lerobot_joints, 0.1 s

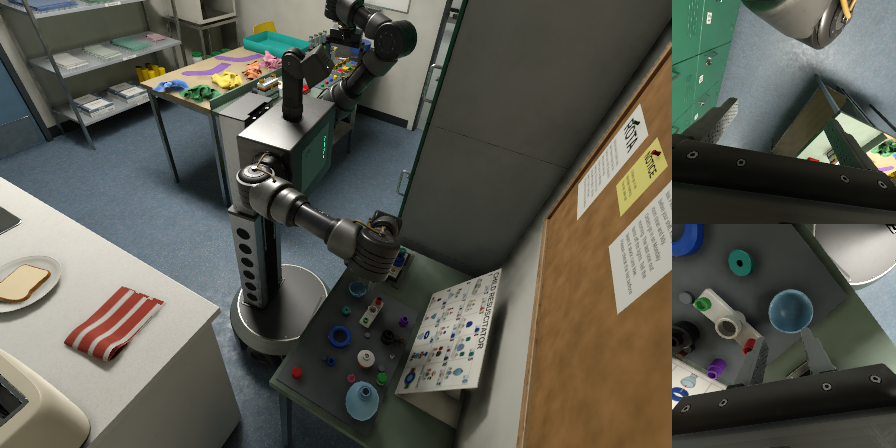R joints 94 20 -117 119 -65 -9 137, 415 -153 838, 0 0 -100, -76 66 0, 43. L joints 140 -11 16 126 83 81 -161, 75 380 1361, -6 14 -99, -99 -12 4, 110. Torso joints 729. Base. Camera 484 -893 1807, -19 69 -69, 93 35 9
{"right_j1.pos": 93.5, "right_j2.pos": 20.0, "right_j3.pos": -117.0, "right_j4.pos": 119.1, "right_j5.pos": -65.5, "right_j6.pos": -9.3, "right_j7.pos": 137.2, "right_grip.pos": 39, "left_j1.pos": 139.9, "left_j2.pos": -10.6, "left_j3.pos": 15.7, "left_j4.pos": 126.5, "left_j5.pos": 82.9, "left_j6.pos": 80.9, "left_j7.pos": -161.5, "left_grip.pos": 100, "t1.pos": 728.9, "forward.pos": 0.0, "left.pos": 0.0, "turn_left.pos": 0.0}

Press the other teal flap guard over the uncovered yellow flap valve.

{"right_j1.pos": 93.4, "right_j2.pos": 27.9, "right_j3.pos": -119.9, "right_j4.pos": 124.6, "right_j5.pos": -64.3, "right_j6.pos": -13.1, "right_j7.pos": 132.9, "right_grip.pos": 39, "left_j1.pos": 139.6, "left_j2.pos": -10.4, "left_j3.pos": 15.2, "left_j4.pos": 126.8, "left_j5.pos": 82.5, "left_j6.pos": 80.9, "left_j7.pos": -162.3, "left_grip.pos": 100, "t1.pos": 730.4, "forward.pos": 0.0, "left.pos": 0.0, "turn_left.pos": 0.0}
